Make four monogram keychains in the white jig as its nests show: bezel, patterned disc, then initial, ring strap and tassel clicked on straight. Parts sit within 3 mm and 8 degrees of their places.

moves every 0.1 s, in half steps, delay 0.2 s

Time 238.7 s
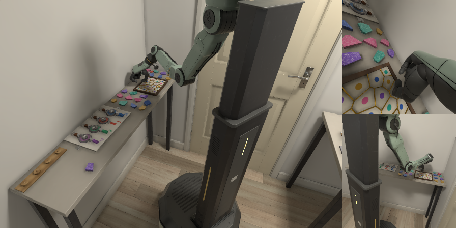C537 R449685591496599513401497486010t522536628i524577631m508553589r487549579e524633519

Re496538506
Re496536506
Re496536506
Re496536506
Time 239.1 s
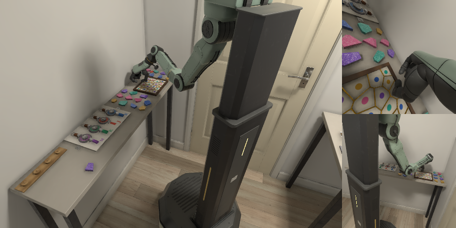C537 R449685591496599513401497486010t522536628i524577631m508553589r487549579e523642520

Re496532506
R500502500e496528506
Re496524506
Re496520506
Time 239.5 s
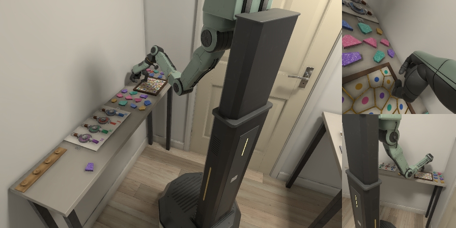C537 R449685591496599513401497486010t522536628i524577631m508553589r487549579e522650521

Re497516503
hold
Re498508501
hold
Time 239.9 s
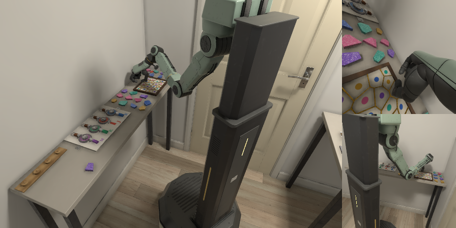C537 R449685591495599513401497486010t522536628i524577631m508553589r487549579e522655522

hold
hold
hold
R503502512500502500500
R508502527502506499500
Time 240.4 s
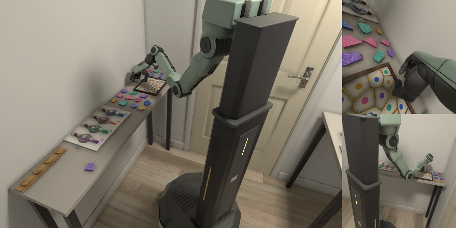C537 R449685591496599513401497486010t522536628i524577631m508553589r487549579e521656523

R515502550502510499500
R522502571503514501500
R528502588503518501500
R530502598502520499500
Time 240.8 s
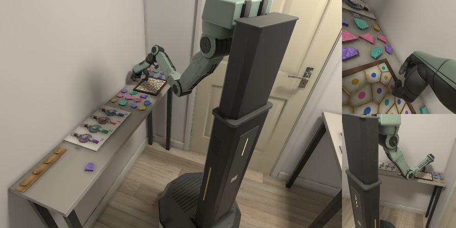C537 R451686597497599513400498490010t522536628i524577631m508553589r487549579e521654525

R532502602502520499500
R532502604504520500500
R531500605504522500500
R529500601504522498500
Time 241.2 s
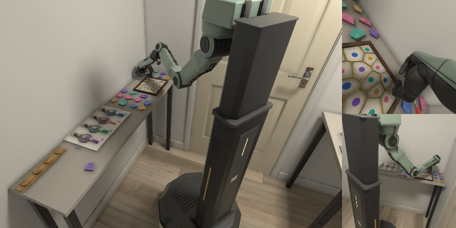C537 R457686618499599514400498504010t522536628i524577631m508553589r487549579e522646536

R529500592504518498500
R524502579504516500500
R517500558504512500500
R510500537504508498500
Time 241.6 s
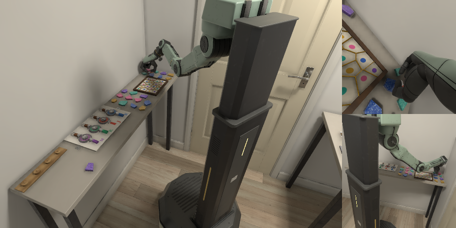C537 R464687640502599516402499519010t522536628i524577631m508553589r487549579e523633549

R505500517502504499500
hold
hold
hold
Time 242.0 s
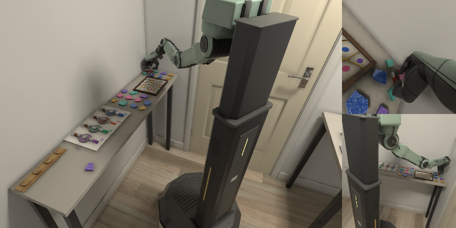C537 R467687649503599517403499526010t522536628i524577631m508553589r487549579e523625555

hold
R495504498
R489512496
R485522496500502500500
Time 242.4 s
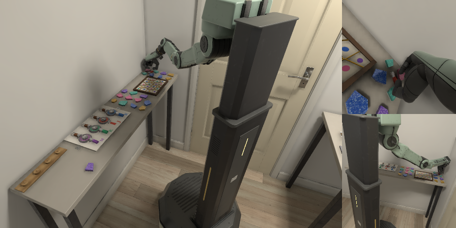C537 R466687649503598517403498526010t522536628i524577631m508553589r487549579e523625555

R485526496
R491524495
R497518499
R500510500
